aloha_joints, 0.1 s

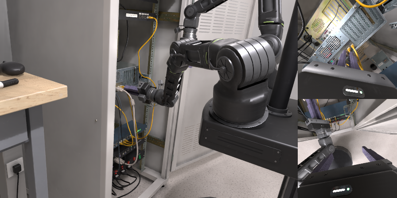R joints 4 6 -4 117 -23 57 5, 428 -300 888, 0 0 -100, 0 -100 0, 110. L joints -35 100 -1 60 38 -72 90, 691 -171 734, 100 0 -4, -3 -52 -86, 13. Torso joints 477. Camera -50 819 1111, 49 -81 -33, -84 -54 8
[-0.610, 1.738, -0.015, 1.055, 0.667, -1.249, 1.563, 0.12, 0.072, 0.104, -0.070, 2.035, -0.408, 0.993, 0.083, 1.00, 0.477]

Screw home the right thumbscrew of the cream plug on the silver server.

[-0.591, 1.748, -0.007, 1.029, 0.643, -1.241, 1.634, 0.12, 0.072, 0.105, -0.070, 2.034, -0.408, 0.993, 0.083, 1.00, 0.477]
